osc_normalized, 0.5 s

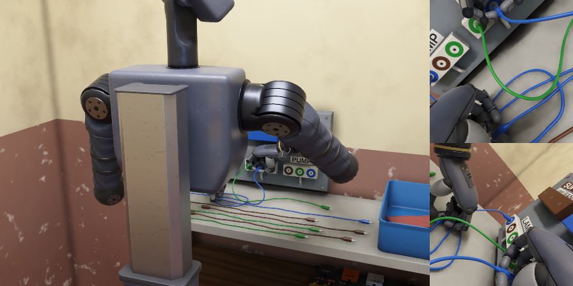R 607 -25 81, 19 33 -93, 10 93 35, 0, tips 17 37 105, 19 56 108, 6 45 63, -10 43 56, -22 42 51. L 500 87 3, 4 8 -100, -100 6 -3, 8, tips 17 -30 106, 18 -64 108, 7 -43 74, -10 -40 66, -21 -39 59. Base. Camera -971 -456 673, 90 34 -28, 35 -94 -2

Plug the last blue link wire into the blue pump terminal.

[0.052, -0.029, 0.050, -0.008, -0.095, -0.035, 1.00, 0.000, 0.000, 0.000, 0.000, 0.000, 0.000, 0.000, 0.000, 0.000, 0.000, 0.000, 0.000, 0.000, 0.000, 0.000, 0.003, 0.003, -0.049, 0.000, 0.000, 0.000, 0.81, 0.000, 0.000, 0.000, 0.000, 0.000, 0.000, 0.000, 0.000, 0.000, 0.000, -0.006, 0.003, 0.000, 0.000, 0.000, 0.000, 0.000, 0.000]
